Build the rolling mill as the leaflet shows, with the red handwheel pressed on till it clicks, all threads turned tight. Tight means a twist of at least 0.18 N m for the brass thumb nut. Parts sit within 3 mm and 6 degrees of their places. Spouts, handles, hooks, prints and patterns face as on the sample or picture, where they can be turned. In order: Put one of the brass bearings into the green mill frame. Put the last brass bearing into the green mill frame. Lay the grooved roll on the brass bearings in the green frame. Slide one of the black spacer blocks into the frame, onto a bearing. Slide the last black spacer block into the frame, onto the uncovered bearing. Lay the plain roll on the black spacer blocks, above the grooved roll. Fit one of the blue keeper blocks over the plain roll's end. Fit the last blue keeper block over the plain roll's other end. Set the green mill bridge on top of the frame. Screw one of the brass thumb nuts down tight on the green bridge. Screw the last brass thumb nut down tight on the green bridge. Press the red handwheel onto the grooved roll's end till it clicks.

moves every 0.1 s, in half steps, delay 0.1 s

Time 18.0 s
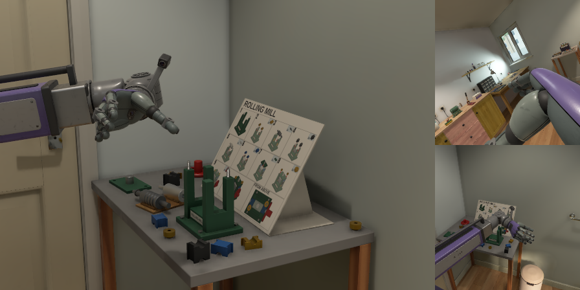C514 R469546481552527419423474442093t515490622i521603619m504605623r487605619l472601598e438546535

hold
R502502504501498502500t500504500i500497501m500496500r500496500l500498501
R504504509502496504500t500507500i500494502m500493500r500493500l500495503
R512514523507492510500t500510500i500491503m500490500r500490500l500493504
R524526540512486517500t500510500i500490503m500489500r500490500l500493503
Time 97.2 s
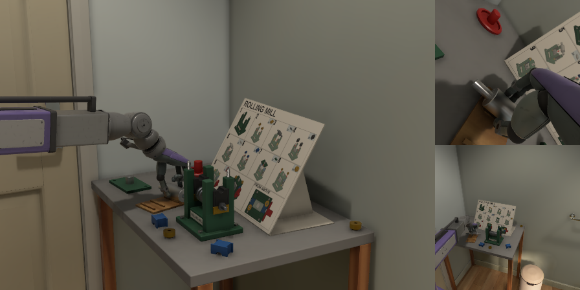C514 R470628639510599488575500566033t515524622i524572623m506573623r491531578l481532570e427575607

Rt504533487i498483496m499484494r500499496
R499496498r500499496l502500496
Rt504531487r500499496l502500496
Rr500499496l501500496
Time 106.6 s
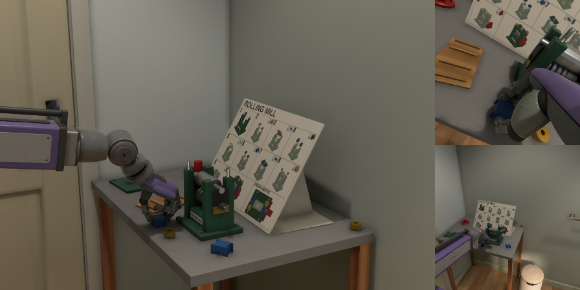C514 R462629595487598517592505539027t515525622i524566623m506569623r491531578l482533570e421575563

Rt500501500i500498500m500499500
Rt501507498i499495500m500498499r500500498l501500500
Rt501514496i499492499m500495498r500499496l501499497
Rt501517495i499491498m500493497l502499496
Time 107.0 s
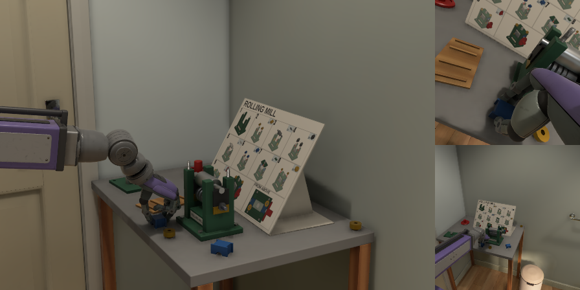C514 R462629595487598517592505539026t515525622i524566623m506567623r491531578l482532570e421575563

Rr500499496l502499496
Rt502517495i499490498m500492497r500499496l502499496
R500490500r500499496l501499496
R499478498r500499496l501499496
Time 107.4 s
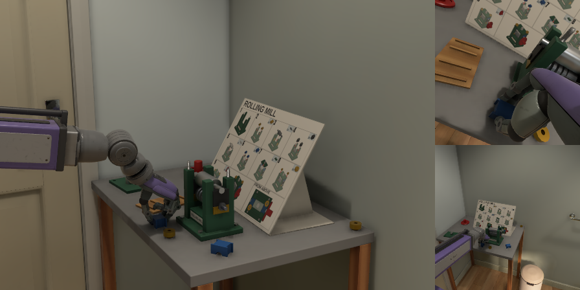C514 R462629595487598517592505539024t515526622i524565623m507566623r491530573l484531564e421575563

R499456494i498491498r500499496l500500496
R503436486m499493498r500499496
R509424475r500499496l500500498
R515422463t503517495r500500496l500500498
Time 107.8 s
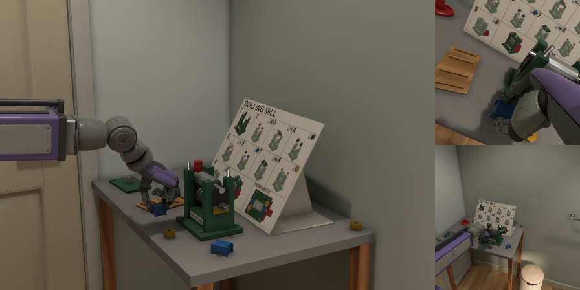C514 R463619594487598517592505539024t515526622i524565623m507566623r492528569l483531559e421569562

R516426456
R517430453r500500497l500501499
R516440461501510502500
R518452471501522502500r500500497
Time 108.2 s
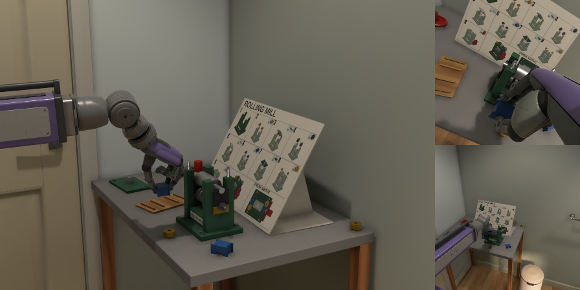C514 R466603585487598517592505538024t515526622i524565623m506566623r492528566l483531557e424556555

R517464479500532500500
R516470482500538500500
R515472485500540500500
R518472486499540498500
